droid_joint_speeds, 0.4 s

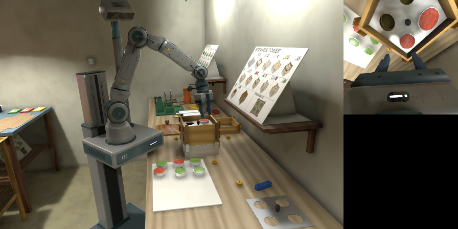R joints -63 17 -17 112 -1 45 45, 391 330 233, 16 1 -99, -4 100 0, 61. Torso joints 519. Base. Camera 1078 -683 615, -65 70 -29, 74 67 -6

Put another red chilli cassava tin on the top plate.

[0.52, 0.06, -0.02, 0.06, 0.21, -0.05, -0.64, 0.44, 0.000, 0.000, 0.000, 0.000]
